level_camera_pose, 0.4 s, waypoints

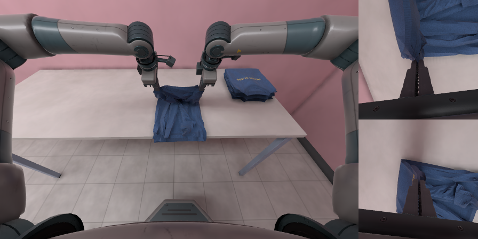R 111 343 511, 0 90 44, 0 44 -90, 3. L -110 343 507, 0 90 44, -1 44 -90, 3. Base. Head 0 49. Camera 1340, 0 75 66, 100 0 0
R528586378500590544500544410003 L473586377500590544499544410003 B500500500 E500500

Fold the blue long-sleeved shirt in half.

R528586378500590544500544410000 L473586377500590544499544410000 B429501500
